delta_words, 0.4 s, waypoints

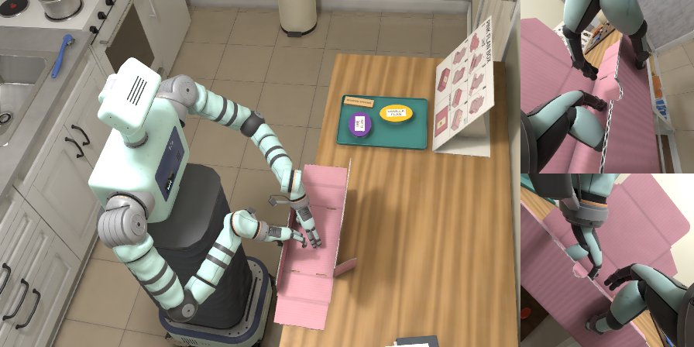R -99 1532 808, 35 93 -5, 92 -36 -13, 60, tips 12 2 104, 18 75 105, 3 75 105. L -54 1580 869, 0 100 0, -47 0 88, 81, tips 13 10 103, 18 -89 104, 3 -91 105. Base. Camera 2454, -11 81 58, 99 13 0

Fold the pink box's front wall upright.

R left 1 down 34 near 1 tipaway 1 tipleft 8 open 8t501498501i500507500m500507500 L left 1 down 7 away 3 tipaway 1 tipleft 1 close 8t500500500i500500500m502512503 B500500500
